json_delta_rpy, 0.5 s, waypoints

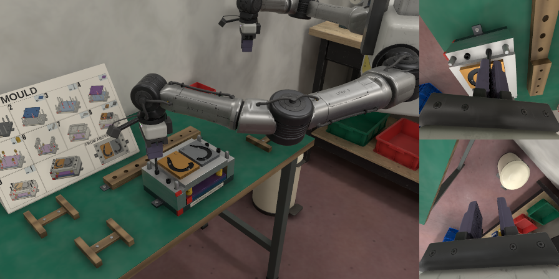R 523 -213 187, 0 1 -100, 27 -96 -1, 28. L 646 510 155, 1 1 -100, 56 -83 0, 6. Base. Camera 312 1279 754, 19 -80 -56, -97 -24 1

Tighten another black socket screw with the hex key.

{"right": {"position": {"x": -0.1, "y": 0.1, "z": -0.1}}, "left": {"position": {"x": 0.1, "y": -2.3, "z": -0.1}, "rotation": {"roll": 0.2, "pitch": 0.3, "yaw": -67.3}, "grip": 0.00}, "base": {"forward": -0.1, "left": 0.0, "turn_left": 0.0}}
